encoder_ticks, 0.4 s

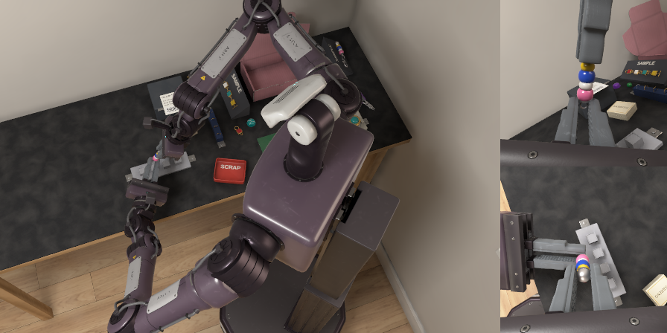R joints 101 29 -112 115 -56 -22 -42, 483 -23 205, 42 20 -88, 54 -84 7, 15. L joints 43 43 -94 87 25 29 -151, 505 -3 148, 40 -91 3, -81 -37 -45, 11. Torso joints 860. Base. Camera -70 465 1521, 21 -39 -90, -87 -50 2
3196,2373,779,3356,1408,1797,1573,15,2532,2540,983,3034,2332,2381,327,11,860,0,0,2048

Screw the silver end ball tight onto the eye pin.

3127,2396,855,3350,1357,1765,2078,11,2532,2540,984,3035,2332,2380,327,0,859,0,0,2048
